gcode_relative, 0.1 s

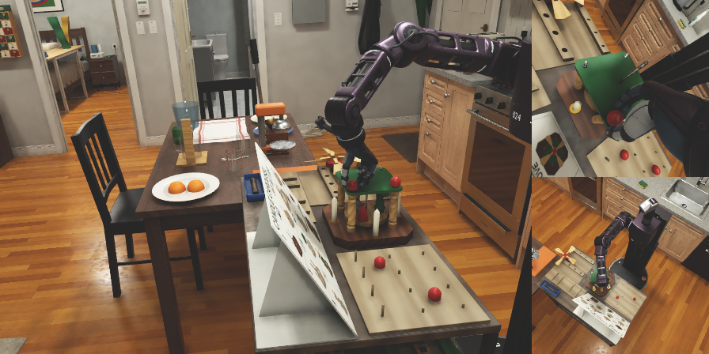R 522 -30 164, 24 10 -97, -88 -40 -26, 34, tips 13 16 105, 20 63 105, 5 63 105, -8 34 55, -18 33 50. Base. Camera 792 913 617, -5 -91 -40, -100 8 -5

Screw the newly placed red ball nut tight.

G91 G1 X0.0 Y0.0 Z0.0 A0.0 B0.0 C0.0 S28.0
M100 (thumb) 0.1 5.9 0.0
M100 (index) 0.0 -5.4 0.0
M100 (middle) 0.0 -4.9 0.1
